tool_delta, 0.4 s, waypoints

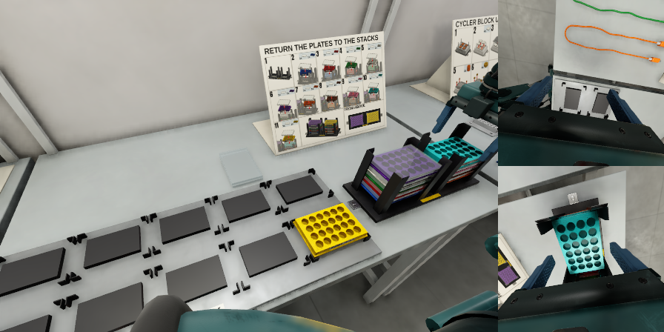R 499 331 442, 0 100 0, 37 0 -93, 104. L -495 280 30, -1 100 -2, -31 2 95, 104. Base. Head -18 43. Camera 444, 0 68 73, 100 0 0

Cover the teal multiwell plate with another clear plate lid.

R437468455500500471500 L500500500
